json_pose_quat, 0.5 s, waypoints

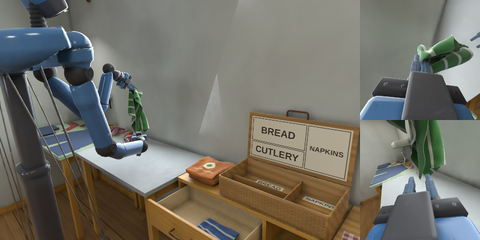R 541 128 1016, 47 88 3, 88 -47 0, 29. L 595 178 1307, 74 0 -67, -67 0 -74, 6. Base. Camera -356 -1269 1547, 66 71 -27, 72 -69 -7
{"right": {"position": [0.541, 0.128, 1.016], "rotation": [0.369, -0.598, -0.357, -0.616], "gripper": 0.029}, "left": {"position": [0.595, 0.178, 1.307], "rotation": [0.290, -0.645, 0.647, -0.286], "gripper": 0.006}, "base": [0.000, 0.000, 0.000]}

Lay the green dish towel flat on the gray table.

{"right": {"position": [0.564, 0.170, 1.016], "rotation": [0.369, -0.596, -0.360, -0.616]}, "left": {"position": [0.594, 0.178, 1.307], "gripper": 0.002}}
